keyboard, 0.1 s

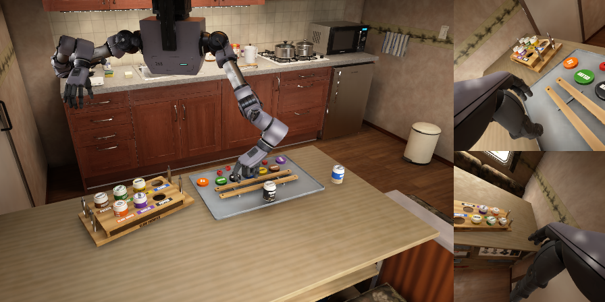R -597 482 1322, 0 100 0, -10 0 -99, 96, tips 15 -12 123, 26 105 124, 5 106 125, -16 106 122, -40 102 103. L 84 711 1091, 0 100 0, 94 0 33, 59, tips 15 -10 124, 24 -84 125, 5 -84 126, -11 -40 66, -27 -37 59. Base. Camera 1673, 0 48 88, 100 -1 0

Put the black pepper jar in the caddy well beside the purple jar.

L> d4 w1 x1
